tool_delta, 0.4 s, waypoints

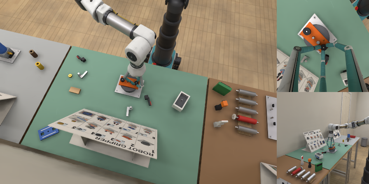R 7 800 388, 0 100 -1, 100 0 2, 17, tips 0 -14 198, 20 7 199, -8 5 199. Base. Camera 875, 2 92 39, 100 -2 0

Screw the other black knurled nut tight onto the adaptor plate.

R504502500500501501501t501520493i465500488m520476487 B500500500
